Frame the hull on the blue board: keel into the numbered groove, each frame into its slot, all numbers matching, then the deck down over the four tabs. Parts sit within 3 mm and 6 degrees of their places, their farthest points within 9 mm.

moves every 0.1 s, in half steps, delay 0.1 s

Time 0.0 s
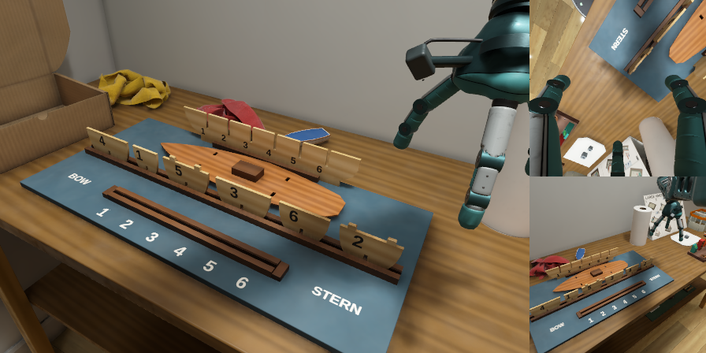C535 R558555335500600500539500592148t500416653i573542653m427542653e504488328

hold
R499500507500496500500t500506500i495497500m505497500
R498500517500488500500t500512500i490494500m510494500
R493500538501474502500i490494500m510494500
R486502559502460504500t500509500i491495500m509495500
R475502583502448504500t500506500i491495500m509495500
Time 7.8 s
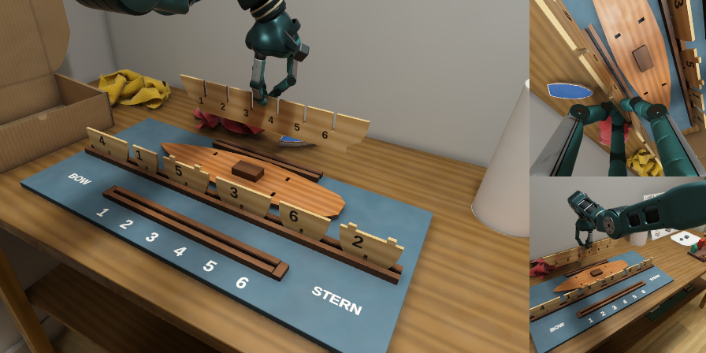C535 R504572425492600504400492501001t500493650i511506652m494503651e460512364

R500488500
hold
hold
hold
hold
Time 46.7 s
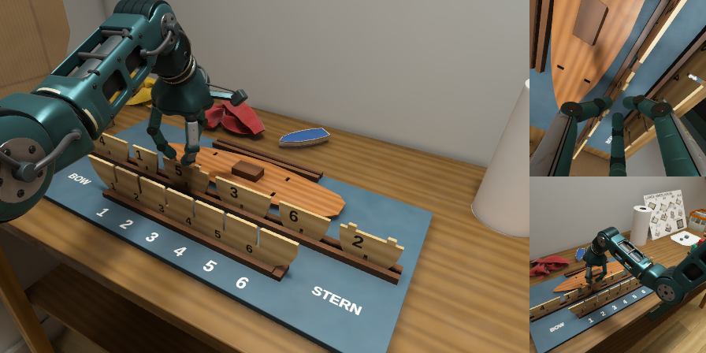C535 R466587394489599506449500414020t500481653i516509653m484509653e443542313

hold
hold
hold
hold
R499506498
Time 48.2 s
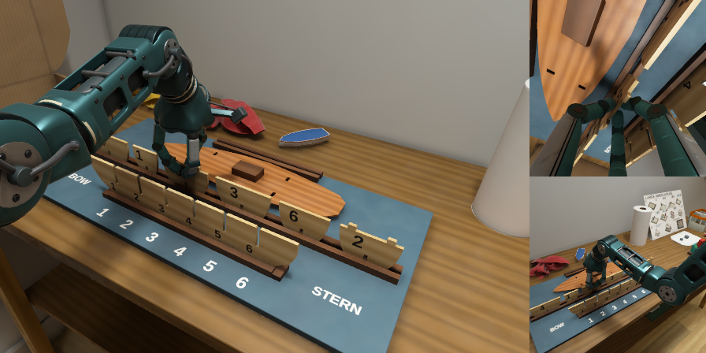C535 R466595394489599507449500414010t500487654i511507653m488507653e443543312

Rm506496499
Rt500503499i497499499m502499499
Rt500512494i486492492m512493492
Rt500521489i476486484m522487483
R500498500t500526484i472483477m528483476
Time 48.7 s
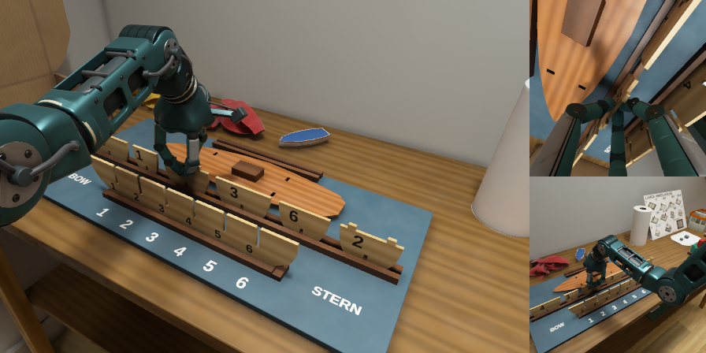C535 R466595394489599507449500414004t500487653i507504652m493504652e443543312

R500486500i475485479m526485478
R500470500498502501500m525485479
R500450500498512501500m525485479
R498434501500524500500i476485480m524485479
R498432501500540500500i476485480m524484479
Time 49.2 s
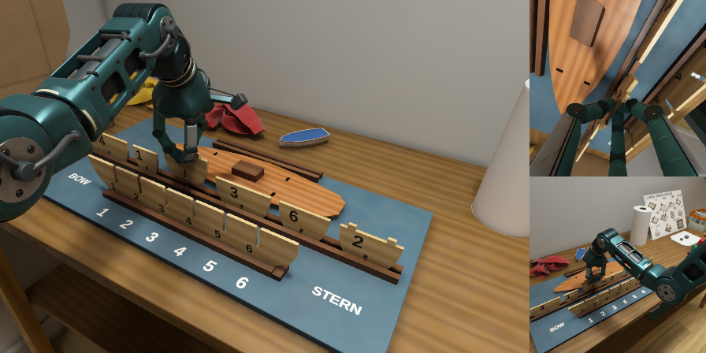C535 R466587394490599507443500418001t500488652i506503651m494503651e443542313

R501440497500554500500i476485480m524484479
R508458480497558499500i476485480m524484479
R521474461497558499500i476484480m524484480
R531488445496558497500i476484480m524484480
R539494434496562497500i476484480m524484480
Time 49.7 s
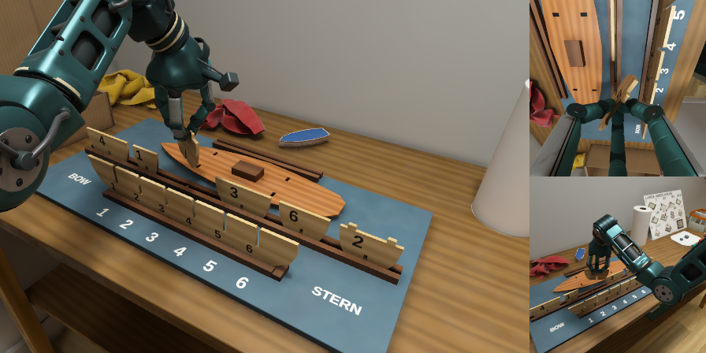C535 R469574388495599511410500456001t500488652i506503651m494503651e441542315

R539498429496564497500i476484480m523484480
R539500429498564496500i476484480m523483480
R539502429499564498500i474485478m526485478
R540504431501564497500
R539502434501562497500
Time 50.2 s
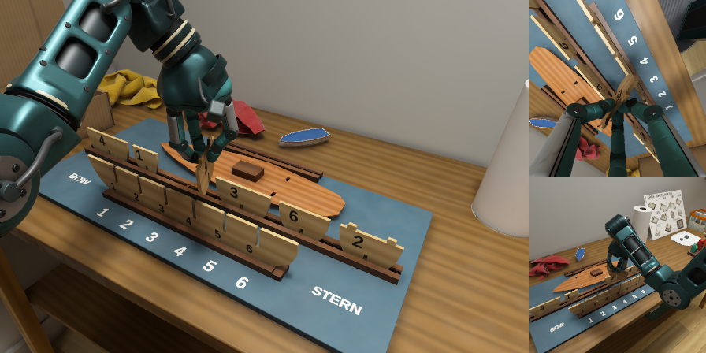C535 R480574369503599511401502515001t500488652i506503651m494503651e441544309

R532502439501554497500
R523506457502538499500
R514510475500524500500
R506506490
hold
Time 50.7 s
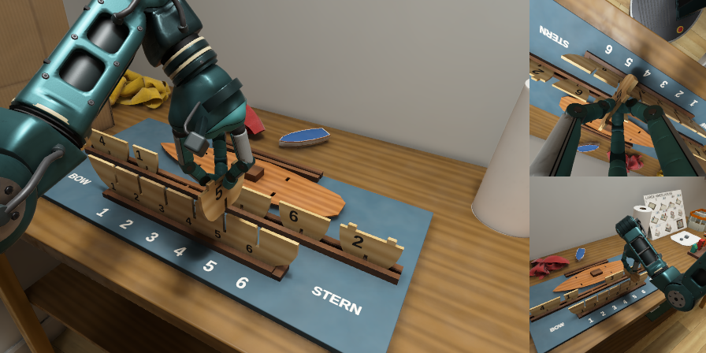C535 R487575357509599510414502551001t500488652i506503651m494503651e442545305

hold
R500508500499500498500
R500516500499502498500
R498520501498502501500
R498522501
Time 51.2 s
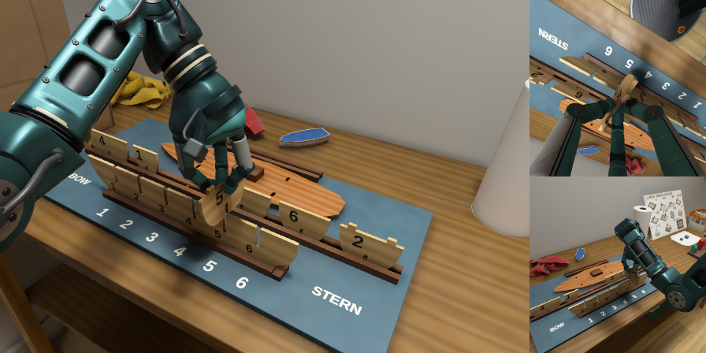C535 R487578357510599509415503552001t500488652i506503651m494503651e442545304

R500526500
R500530500
R500532500
R500532500
R499532498
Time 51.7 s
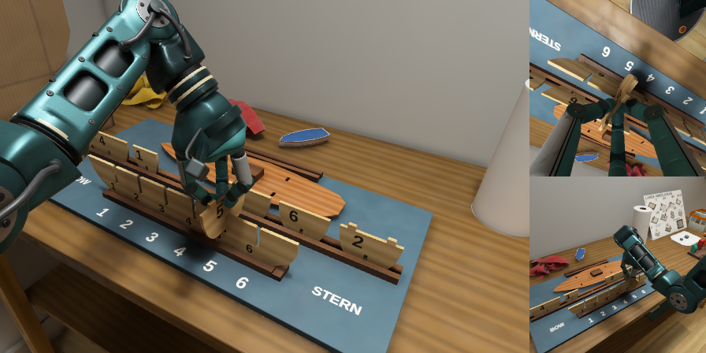C535 R487585357509599509415503552001t500488652i506503651m494503651e442545303

R499528498
hold
R499512498
hold
hold
R500506500t500522487i477486481m524486480
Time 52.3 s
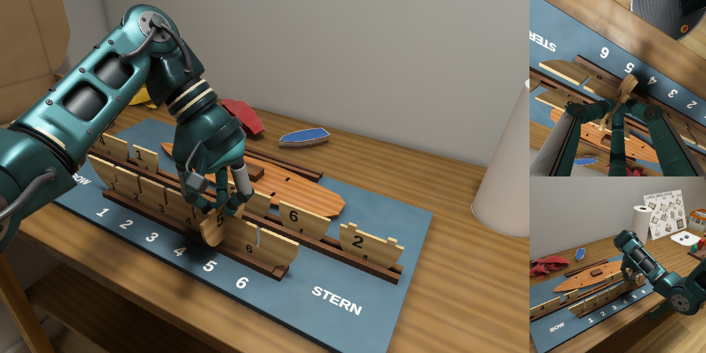C535 R487588357510599509415504552001t500488652i506503651m494503651e441546302

R500500500t500513493i487493491m513493490
Rt500500499i503502500m497502499
Rt500496500i509505501m491505501
Rt500496501i509505502m491505502
Rt500496500i509505502m491505502
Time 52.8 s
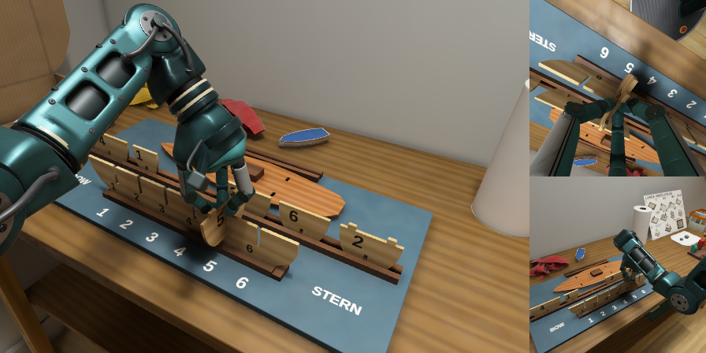C535 R487588357509599509415503552006t500486652i508505651m492505651e441546302

Ri504502501m496502501
R500498500t500497500i501500500m499500500
R500488500t500500501m501499500
R500478500500498500500i499499500
R500474500500492500500t500502500
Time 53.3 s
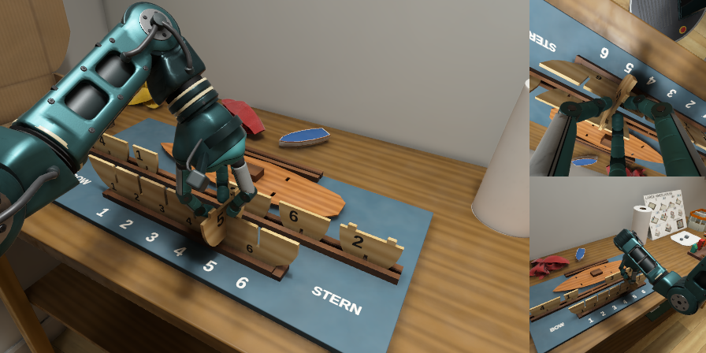C535 R487587357509599509415503552020t500482652i516509652m484509652e441546302

R502476499497484499500t500503500i498499500m502499500
R502486499496470500500t500506500i496498500m504497500
R504496500494458501500i496497500
R504502498492452502500t500506500i496497500m505497500
R504502498494452501500t500506500i495497500m505497500
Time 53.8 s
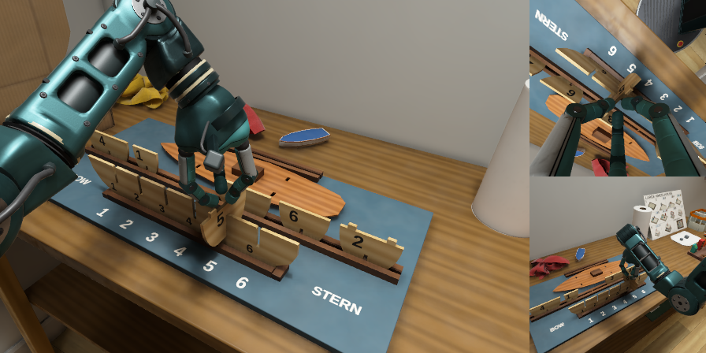C535 R487582357507599507405504532011t500487653i512507653m488507653e441546301

R504500498494452501500t500506500i495497500m505497500
R502500499494450501500t500505500i495497500m505497500
R502502499494450501500i495497499m505497499
R504500498495452503500t500506497i494497497m506497497
R504500498496454502500m506496497
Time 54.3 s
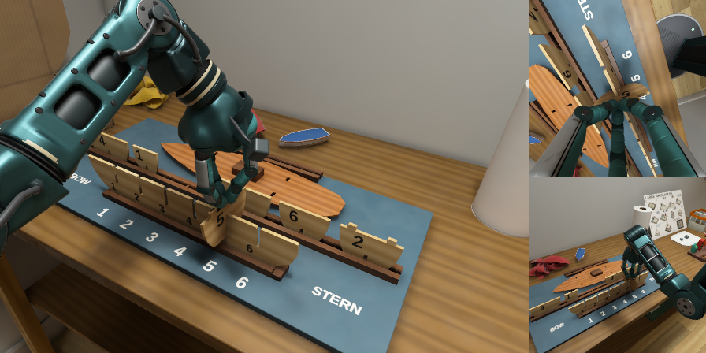C535 R488582356503600503401504485000t500493654i508504654m492504654e440547297

R504500498496456502500t500506497
R502500499497466504500t500506497i494496496m506496496
R502502499499478503500i494496497
R500508500
R500516500500498500500
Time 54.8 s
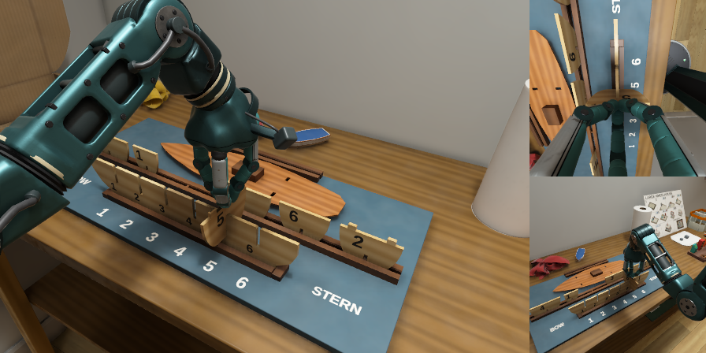C535 R489582356500600500412501452000t500493653i507504653m493504653e440547295

R500522500
R499528498t500509495i490494494m510494494
R500528500t500512494i487492492m513492492
R500524500
R499518498
